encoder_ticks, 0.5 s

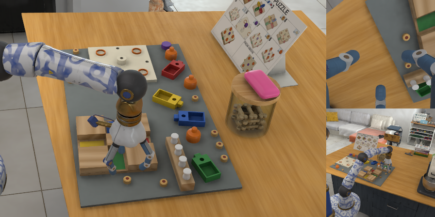R joints 4 33 -16 63 9 85 -60, 581 -115 180, -1 1 -100, 74 68 0, 72, tips 0 -44 146, 38 22 146, -38 22 147. Torso joints 481. Base. Camera 516 -1049 1152, 12 76 -64, 99 -8 9
2090,2423,1869,2767,2150,3020,1361,72,0,-44,146,38,22,146,-38,22,147,481,0,0,2048

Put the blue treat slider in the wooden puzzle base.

2090,2423,1867,2750,2151,3036,1362,72,0,-44,146,38,22,147,-38,22,147,430,0,0,2048
